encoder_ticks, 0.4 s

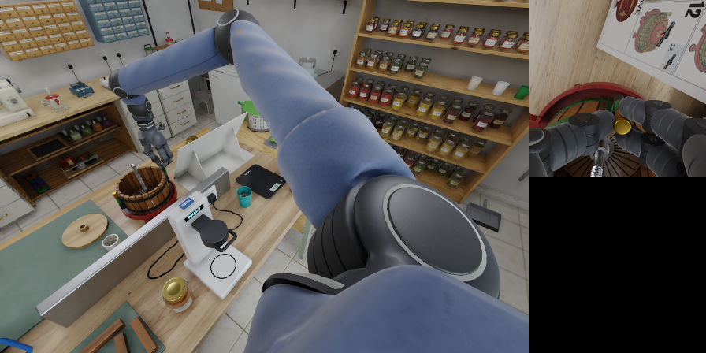R joints 103 36 -125 72 -67 19 -69, 927 -404 179, 0 2 -100, -96 -27 0, 1, tips 0 -14 176, 15 10 178, -15 10 177. Torso joints 900. Base. Head -53 43. Camera 109 -73 810, 44 -58 -69, -80 -60 0
3223,2457,624,2863,1290,2265,1259,1,0,-14,176,15,10,178,-15,10,177,900,0,0,2048,1446,2536

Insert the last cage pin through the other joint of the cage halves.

3222,2457,625,2867,1291,2261,1263,0,0,-10,174,15,7,176,-15,8,177,900,0,0,2048,1446,2536
